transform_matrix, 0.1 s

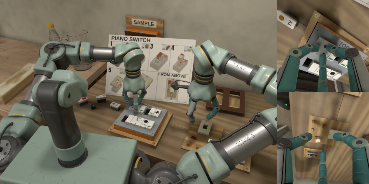R 377 -293 139, 0 0 -100, 86 -51 0, 56, tips 0 -36 146, 31 18 147, -31 18 146. L 471 -31 73, 0 0 -100, 76 -65 0, 19, tips 0 18 146, 16 -9 146, -15 -9 146. Base. Camera -273 -247 707, 78 21 -59, 23 -97 -4
right matrix: 0.512 0.859 0.000 0.377 0.859 -0.512 -0.004 -0.293 -0.004 0.003 -1.000 0.139; gripper: 0.056; thumb: 0.000 -0.036 0.146; index: 0.031 0.018 0.147; middle: -0.031 0.018 0.146
left matrix: 0.650 0.760 0.002 0.471 0.760 -0.650 -0.003 -0.031 -0.001 0.004 -1.000 0.073; gripper: 0.019; thumb: 0.000 0.018 0.146; index: 0.016 -0.009 0.146; middle: -0.015 -0.009 0.146
base: 0.000 0.000 0.000

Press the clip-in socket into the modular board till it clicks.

right matrix: 0.512 0.859 0.000 0.377 0.859 -0.512 -0.005 -0.292 -0.004 0.003 -1.000 0.139; index: 0.031 0.018 0.146; middle: -0.032 0.017 0.146
left matrix: 0.651 0.759 0.002 0.470 0.759 -0.651 -0.003 -0.031 -0.001 0.003 -1.000 0.062; gripper: 0.020; thumb: 0.000 0.019 0.146
